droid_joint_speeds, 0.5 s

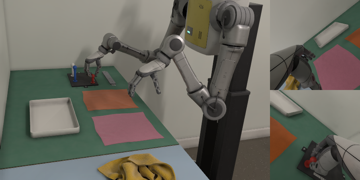R joints 3 24 2 113 21 -77 7, 550 -411 861, 0 0 -100, 100 1 0, 16, tips 16 34 134, 25 66 135, 6 66 135, -11 60 131. L joints 6 6 -22 144 -8 -113 20, 445 197 990, 0 0 -100, -100 0 0, 104, tips 9 10 133, 25 -112 135, 6 -113 135, -11 -113 131. Torso joints 812. Base. Camera 881 1317 1477, -31 -88 -37, -95 31 5

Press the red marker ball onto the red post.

[0.00, 0.00, 0.00, 0.00, 0.00, 0.00, 0.00, 0.82, -0.006, -0.060, 0.024, 0.005, 0.037, 0.014, -0.001, 0.021, 0.008, 0.000, 0.000, 0.000, 0.03, -0.15, -0.29, -0.24, -0.35, 0.09, 0.19, 0.20, 0.005, -0.026, 0.001, 0.000, 0.027, 0.001, 0.000, 0.028, 0.000, 0.000, 0.028, 0.000, 0.000, 0.000, 0.000, 0.000]
